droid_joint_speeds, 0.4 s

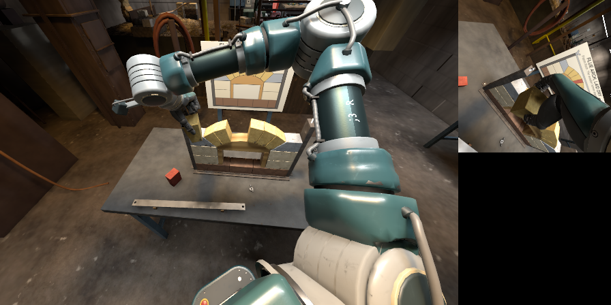R joints 122 32 -114 109 75 -92 83, 541 -126 363, -8 -31 -95, 95 -30 1, 51, tips 15 13 124, 23 78 125, 6 78 125, -10 42 56, -22 42 51. Torso joints 682. Base. Camera 123 -40 681, 58 -32 -75, -48 -88 0

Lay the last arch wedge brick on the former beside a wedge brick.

[0.24, 0.51, -0.16, 0.07, 0.05, -0.32, -0.02, 0.63, 0.000, 0.000, 0.000, 0.000, 0.000, 0.000, 0.000, 0.000, 0.000, 0.000, 0.000, 0.000, 0.000, 0.000, 0.000, 0.003, 0.000, 0.000, 0.000]
